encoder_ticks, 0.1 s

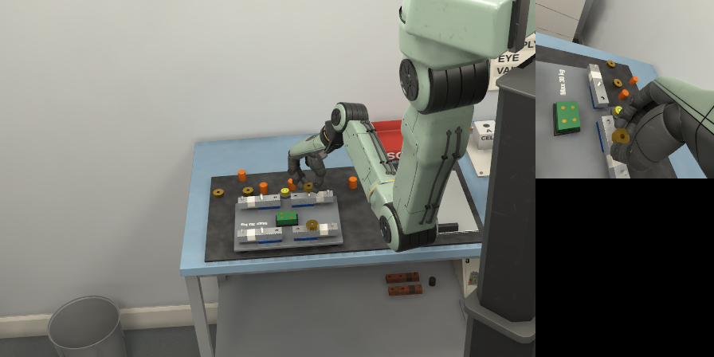R joints 30 10 96 20 -76 -33, 590 -196 93, 0 0 -100, 100 7 0, 21, tips 20 33 148, 31 73 149, 9 73 149, -13 52 68. Torso joints 740. Base. Camera -502 911 1222, 61 -54 -58, -70 -71 -8
2389,2167,3143,2279,1188,1667,21,20,33,148,31,73,149,9,73,149,-13,52,68,740,0,0,2048

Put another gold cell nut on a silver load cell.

2389,2169,3140,2279,1190,1667,6,21,50,144,29,64,146,8,66,146,-13,52,68,740,0,0,2048
